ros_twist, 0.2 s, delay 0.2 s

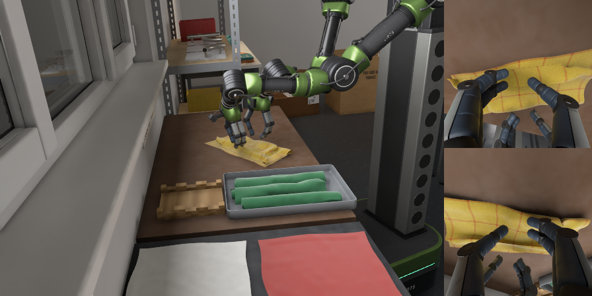R 577 -29 851, 10 5 -99, -51 86 0, 31, tips 0 -25 145, 12 23 146, -12 23 147. L 679 -4 849, -11 0 -99, 2 -100 0, 31, tips 0 25 145, 12 -23 146, -12 -24 146. Base. Camera 1187 1172 1370, -33 -86 -39, -92 39 -7

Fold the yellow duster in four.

right_twist: {linear: {x: 0.002, y: 0.004, z: -0.043}, angular: {x: 0.00, y: 0.00, z: 0.00}}
right_gripper: {position: 0.031}
right_thumb: {thumb_x: 0.000, thumb_y: 0.000, thumb_z: 0.000}
right_index: {index_x: 0.000, index_y: 0.000, index_z: 0.000}
right_middle: {middle_x: 0.000, middle_y: 0.000, middle_z: 0.000}
left_twist: {linear: {x: -0.002, y: -0.005, z: -0.045}, angular: {x: 0.00, y: 0.00, z: 0.00}}
left_gripper: {position: 0.031}
left_thumb: {thumb_x: 0.000, thumb_y: 0.000, thumb_z: 0.000}
left_index: {index_x: 0.000, index_y: 0.000, index_z: 0.000}
left_middle: {middle_x: 0.000, middle_y: 0.000, middle_z: 0.000}
cmd_vel: {linear: {x: 0.000, y: 0.000}, angular: {z: 0.00}}
